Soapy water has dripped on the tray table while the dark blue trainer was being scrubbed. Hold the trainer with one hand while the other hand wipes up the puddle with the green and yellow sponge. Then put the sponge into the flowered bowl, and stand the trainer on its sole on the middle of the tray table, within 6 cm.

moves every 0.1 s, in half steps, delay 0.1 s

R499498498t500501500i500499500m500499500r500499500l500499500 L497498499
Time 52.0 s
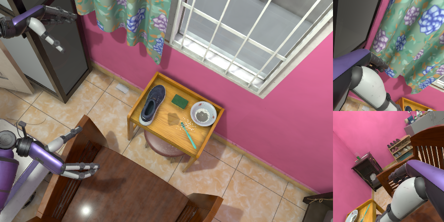C568 R446859336582538543546502411168t526482716i537682718m507683719r478684713l451681680e355833218 L417822468586549484487491401168t526518716i537318718m507317719r478316713l451319680e248843403

R505496496501498497500t500509501i500491501m500491500r500491500l500494504
R513492496503492495500t500513501i500486501m500488500r500488500l500492504
R527486493503484491500t500515501i500487500m500488500r500488500
R541478491504478486500t500513500i500489500m500488500r500488500
R553474489505474484500t500513500i500488500m500488500r500488500l500499501
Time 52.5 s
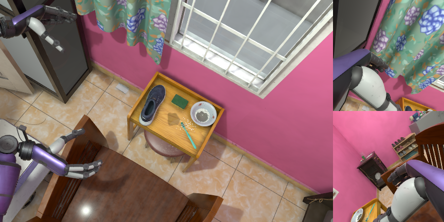C568 R451857336580533550553501415144t526498718i537666719m507670719r478670713l451672684e359830213 L417822468586549484487491401168t526518716i537318718m507317719r478316713l451319680e248843403

R558470489505470484500t500512500i500488500m500488500r500488500l500498501
R559470493505468484500t500513500i500488500m500488500r500488500l500496502e609428447
R554472499505468484500t500505500i500495500m500488500r500489500l501494503e608426458
R547480510506468485500t500503500i500495500m500495500r500495500e599436474
R538486519507468489500t500499500i500499500m500501500r500497500l501492503e592444486
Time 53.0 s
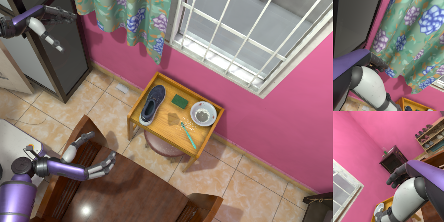C568 R465848337565517574576496435110t526514718i537650719m507650719r478650713l452667687e384808195 L417822468586549484487491401168t526518716i537318718m507317719r478316713l451319680e248843403

R533494525508468493500t500508500i500495500m500500499l500487504
R531498530509468495500t500502500i500499500m500497500l499497501
R527504531508466497500t500507500i500495500l499496500
R525510532505466503500t500498500i500501500l498503499
R525520530504466505500l499500499
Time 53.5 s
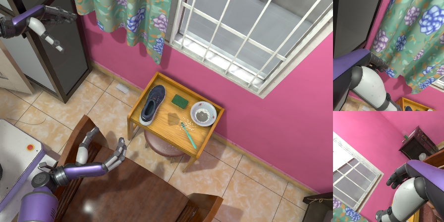C568 R472848347537505593593496463101t527519718i537645719m507648719r478649713l453649693e406791191 L417822468586549484487491401168t526518716i537318718m507317719r478316713l451319680e248843403

R526526529504466505500l498505498
R528536527503466508500e580472539
R533542525501466510500e582472545
R540552520496468514500e581472549
R550556517492468515500
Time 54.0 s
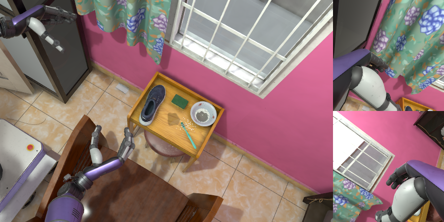C568 R477857357503498600600503497104t526517718i537647719m507647719r478649713l453646694e426781198 L417822468586549484487491401168t526518716i537318718m507317719r478316713l451319680e248843403

R560560516486470515500
R575562517480470515500e562484555
R588556519473476513500e555484551
R599544520467482509500e549482547
R603526525464490506500e548474543
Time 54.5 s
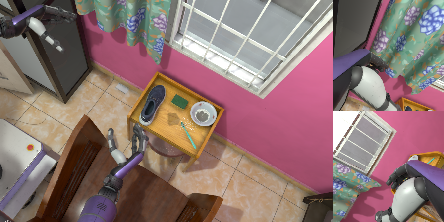C568 R492873363471503596594518527104t526517718i537647719m507647719r478649713l453646694e443778213 L417822468586549485487491401168t526518716i537318718m507317719r478316713l451319680e248843403

R607506530460496501500e550464543
R607486536458502495500e545456536
R603462544459504490500e548442537
R586448543460506488500e545438534
R563442538462506487500e533440523
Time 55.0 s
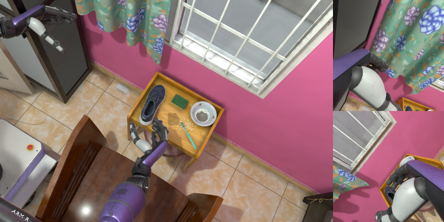C568 R517873373464528589592528528104t526517718i537647719m507647719r478649713l453646694e456767224 L417822468586549485487491401168t526518716i537318718m507317719r478316713l451319680e248843403

R540444533464506487500e528448522
R525440532466506486500
R511438532464506487500
R495438531463508485500e514472516
R475444525465508484500l499506498e509496516
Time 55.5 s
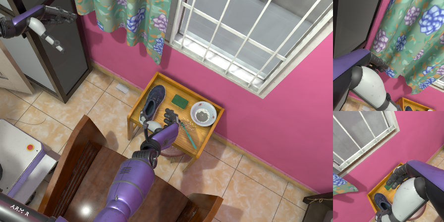C568 R528861383472559576595526515104t527517718i537647719m507647719r478649713l453646694e464747229 L417823468586549484487491401168t526518716i537318718m507317719r478316713l451319680e248843403

R458454526468508485500e504534518
R456460531472510486500
R455470536477514487500
R463472540487520485500
R470474548496524487500
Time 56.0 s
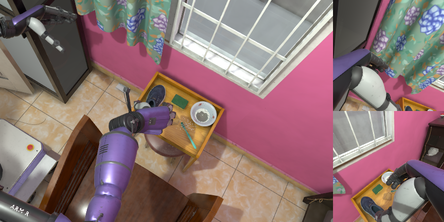C568 R521851391494581558599512493105t527517718i537647719m507647719r478649713l454646694e465749232 L417823468586549484487491401168t526518716i537318718m507317719r478316713l451319680e248843403

R480474553505526490500
R486476553511526490500
R489476550515524489500
R491480543516520491500
R494486532513514494500
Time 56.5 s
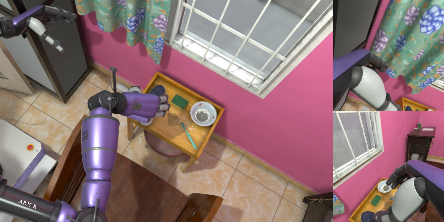C568 R519843403520578559594501467105t527517718i537647719m507647719r478649713l454646694e461780246 L417822468586549484487491401168t526518716i537318718m507317719r478316713l451319680e248843403

R494492521509508495500
hold
hold
hold
hold
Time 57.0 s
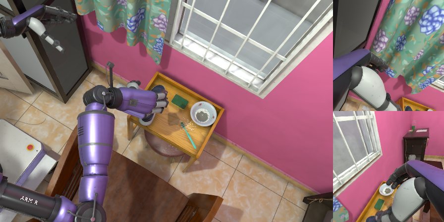C568 R519841407526574562592499461105t527517718i537647719m507647719r478649713l454646694e459789252 L417822468586549484487491401168t526518716i537318718m507317719r478316713l451319680e248843403

hold
hold
R497496497
hold
hold
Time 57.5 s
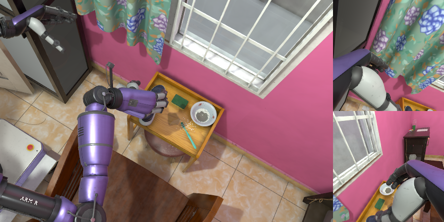C568 R518841407526574562592500462105t527517718i537647719m507647719r478649713l454646694e459789251 L417822468586549484487491401168t526518716i537318718m507317719r478316713l451319680e248843403

hold
R499500496
R499506496e490540527 L499506496e499498536
R499514496e478568528 L499516496e491506556
R499528496e472586530 L497526499e488516561
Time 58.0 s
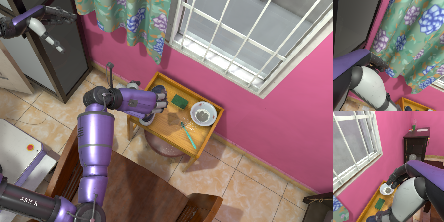C568 R518842406525574562593500462105t527517718i537647719m507647719r478649713l454646694e458790251 L417824468586549485487491401168t526518716i537318718m507317719r478316713l451319680e247843404

R501534496500502500500e470596531 L499532498e489522563
R499542496e469602533 L499540498e488526561
R499548498e465606535 L499548498e487528557
R499550498e465602535 L499550498e490528552
R499544496e471592533 L499544498e492528547
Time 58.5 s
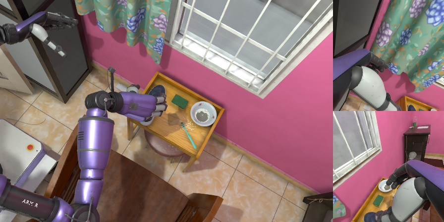C568 R518853407524575561593501462105t527517718i537647719m507647719r478649713l454646694e451811253 L417835468586549485488491401168t526518716i537318718m507317719r478316713l451319680e243851416

R499540496e477584533 L497538499e497528543
R499540498e477584533 L497540497e497528543
R499542498e480580534 L499540496e501528540
R499542498e480580534 L501542497e500528538
R499542496e477578533 L499540498e500528538
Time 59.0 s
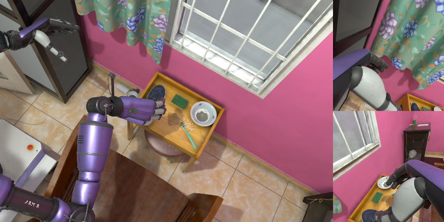C568 R518865406525575561592500462105t527517718i537647719m507647719r478649713l454646694e445831254 L417846468586549485488491401168t526518716i537318718m507317719r478316713l451319680e240860424

R499540496e479576532 L497542499e499528534
R497538499e483572533 L499536498e501528534
R499540498e482574533 L499538496e501528534
R499540498e482574533 L497542497e501530529
R499538498e483570533 L497540499e505534522
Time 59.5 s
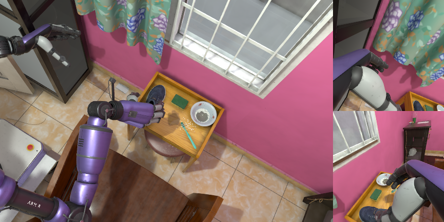C568 R518877406525575561592500462105t527517718i537647719m507647719r478649713l454646694e440848257 L417858468586549485488491401168t526518716i537318718m507317719r478316713l451319680e239870430

R499538498e482572533 L501540497e507536515
R499542498e478574535 L499542498e508538510
R499540498e482570533 L499542498e507540508
R497540499e482570533 L499538498e507540508
R499538498e480570536 L499538496e509540508
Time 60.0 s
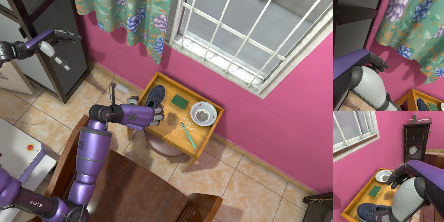C568 R518888406525575562592500462105t527517718i537647719m507647719r478649713l454646694e434866260 L417869468586549484487491401168t526518716i537318718m507317719r478316713l451319680e238881432

R499544498e476572537 L499540496e508542506
R499544498e475574538 L499542498e508542506
R497542499e475572538 L499540498e508542506
R499538498e475570540 L499536498e509540508
R499536498e473572540 L499536498e507540508
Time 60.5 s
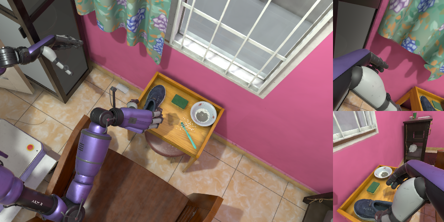C568 R518899406525575562592500462105t527517718i537647719m507647719r478649713l454646694e428884264 L417881468586549484487491401168t526518716i537318718m507317719r478316713l451319680e239894432

R499538498e468574544 L499538498e507542508
R500534500e468576549 L499536498e509542508
R500526500e471572552 L499526498e510538511
R497516499e469558552 L499514498e510526511
Re464542552 Le507508508
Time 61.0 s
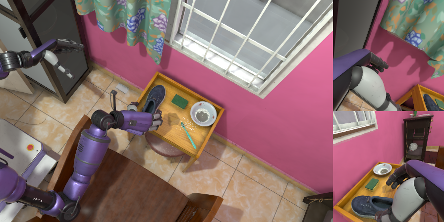C568 R518908406525575562593500462105t527517718i537647719m507647719r478649713l454646694e419903271 L417890468586549484487491401168t526518716i537318718m507317719r478316713l451319680e240906433

hold
Re490508527
R494506502498500501500 L497500499500500500500
hold
L497498499
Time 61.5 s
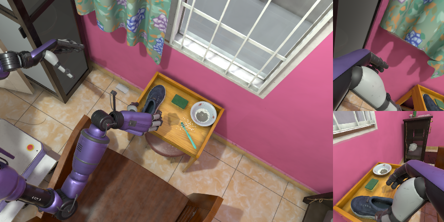C568 R518908406526575561592500462105t527517718i537647719m507647719r478649713l454646694e415907275 L417889467586548484487491401168t526518716i537318718m507317719r478316713l451319680e241907433

hold
hold
Re513496506
Re533484491
Re549470477 L499498498
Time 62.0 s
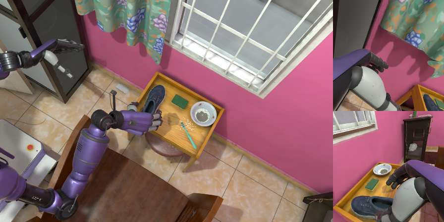C568 R518908406526575561592500462105t527517718i537647719m507647719r478649713l454646694e416907275 L417889468586549484487491401168t526518716i537318718m507317719r478316713l451319680e241907433

Re556462473
R499498498501498502500e556458473
Re557456475
R501498496e558454479
R499498496e557452481
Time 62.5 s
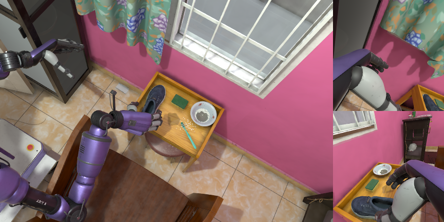C568 R518908407526574562592500461105t527516718i537647719m507647719r478649713l454646694e428897265 L417889468586548484487491401168t526518716i537318718m507317719r478316713l451319680e241907433

Re556450484
Re555448488
Re554448491
Re553448493
Re551448496
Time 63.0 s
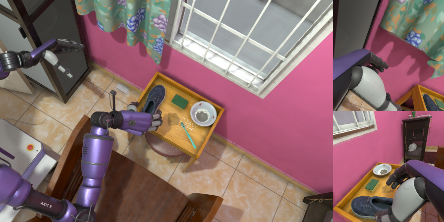C568 R518908406526574562592500461105t527517718i537647719m507647719r478649713l454646694e441884257 L417889468586548484487491401168t526518716i537318718m507317719r478316713l451319680e241907433

Re548448499
Re547448501
Re544450506
Re542452507
Re539452508
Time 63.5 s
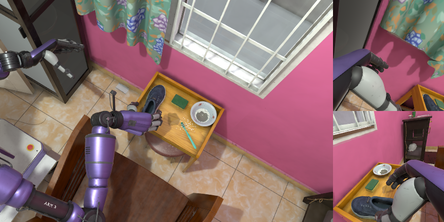C568 R518908406526574562592500461105t527516718i537647719m507647719r478649713l454646694e453869253 L417889468586549484487491401168t526518716i537318718m507317719r478316713l451319680e241907433

Re535454511
Re534456514
Re530460515
Re522472516
hold
